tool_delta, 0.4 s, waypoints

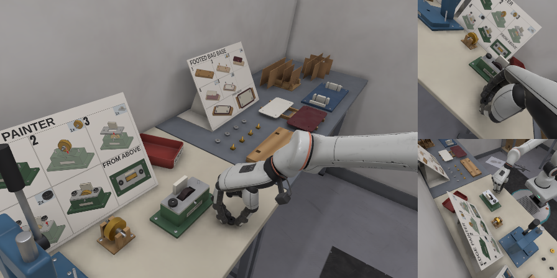R 114 620 576, 0 100 0, -91 0 41, 15, tips 22 46 176, 34 83 178, 9 82 178, -14 62 79, -31 59 72. Camera 643, 4 54 84, 100 -8 0

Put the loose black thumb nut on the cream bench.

R500500501500500500486t501512497i499495498m499493497r500500500l501500500
